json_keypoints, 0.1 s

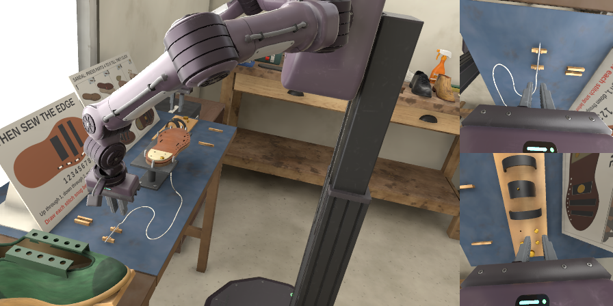R 542 -397 78, 0 0 -100, 100 -1 0, 22. L 457 296 60, 0 -34 -94, 100 -1 0, 14. Base. Camera 109 1043 646, 12 -89 -44, -97 -20 14
{"right": {"points": [541.9, -397.3, 198.5, 520.5, -396.8, 78.5, 562.9, -397.0, 78.5]}, "left": {"points": [457.0, 337.0, 173.1, 474.0, 296.1, 60.3, 439.7, 296.4, 60.2]}, "base": [0.0, 0.0, 0.000]}

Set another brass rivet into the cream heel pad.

{"right": {"points": [542.0, -397.9, 187.6, 520.6, -397.5, 67.7, 563.0, -397.8, 67.6]}, "left": {"points": [457.2, 337.1, 173.1, 474.2, 296.2, 60.3, 439.9, 296.6, 60.2]}}
